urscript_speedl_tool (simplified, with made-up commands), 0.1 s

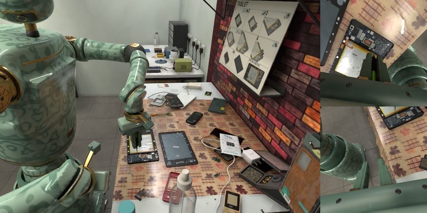R -183 491 426, 2 73 68, 100 1 -4, 20. L -84 494 595, 1 100 1, -89 1 -46, 10. Base. Camera 553, 1 48 88, 100 -1 0

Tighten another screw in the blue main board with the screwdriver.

right: speedl(in_tool([0.000, 0.000, 0.000, 0.00, 0.00, 0.00]), a=5)
right: rq_move(208)
left: speedl(in_tool([0.007, 0.000, 0.006, -0.04, -0.05, -2.18]), a=5)
left: rq_move(255)
set_base([0.000, 0.000, 0.00])
